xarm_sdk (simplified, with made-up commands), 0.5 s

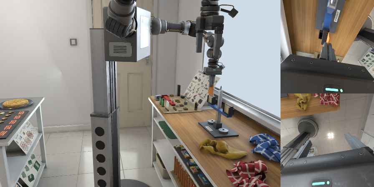R 459 -421 558, 0 0 -100, 48 -88 0, 110. L 532 269 279, 0 0 -100, -91 -41 0, 2. Base. Camera 421 -1325 629, -22 94 -26, 97 23 0
right.set_servo_cartesian([458.8, -420.6, 558.2, 179.9, 0.0, 28.6])
right.set_gripper_position(850)
left.set_servo_cartesian([532.3, 268.6, 279.4, 179.9, 0.1, -65.7])
left.set_gripper_position(15)
base.move(0.0, 0.0, 0.0)

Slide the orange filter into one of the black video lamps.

right.set_servo_cartesian([459.6, -420.4, 557.9, 180.0, 0.1, 28.7])
left.set_servo_cartesian([535.1, 269.7, 272.0, 179.9, 0.1, -65.7])
left.set_gripper_position(0)
base.move(-0.1, 0.0, 0.0)
